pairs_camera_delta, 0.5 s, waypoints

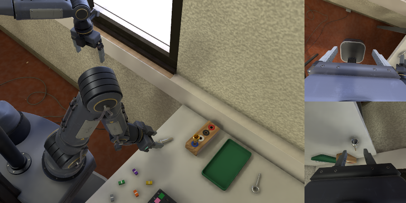R 18 152 1189, 60 23 77, -42 -72 54, 52. L -256 -195 1226, 0 60 80, 87 39 -30, 110. Camera 1092, 0 -60 -80

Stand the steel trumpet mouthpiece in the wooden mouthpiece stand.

R: position x=+10 y=+4 z=+16 rotation rx=-0.2 ry=-0.2 rz=-0.1 grip=-14 | L: position x=+0 y=+0 z=+0 rotation rx=+0.0 ry=+0.0 rz=+0.0
